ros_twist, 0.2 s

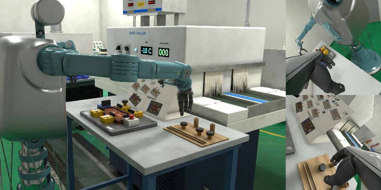R 573 -412 99, 0 1 -100, 90 43 0, 45, tips 15 17 124, 24 76 125, 6 76 125. L 315 321 153, 0 0 -100, 18 98 0, 64, tips 15 -7 124, 21 -87 126, 4 -86 125. Base. Camera -230 -1279 442, 54 81 -23, 83 -55 1

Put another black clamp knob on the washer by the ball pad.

right_twist: {linear: {x: 0.054, y: -0.208, z: -0.020}, angular: {x: 0.01, y: -0.01, z: 0.20}}
right_gripper: {position: 0.045}
right_thumb: {thumb_x: 0.000, thumb_y: 0.000, thumb_z: 0.000}
right_index: {index_x: 0.000, index_y: 0.000, index_z: 0.000}
right_middle: {middle_x: 0.000, middle_y: 0.000, middle_z: 0.000}
left_twist: {linear: {x: 0.000, y: 0.000, z: 0.000}, angular: {x: 0.00, y: 0.00, z: 0.00}}
left_gripper: {position: 0.065}
left_thumb: {thumb_x: 0.000, thumb_y: 0.000, thumb_z: 0.000}
left_index: {index_x: 0.000, index_y: 0.000, index_z: 0.000}
left_middle: {middle_x: 0.000, middle_y: 0.000, middle_z: 0.000}
cmd_vel: {linear: {x: 0.000, y: 0.000}, angular: {z: 0.00}}
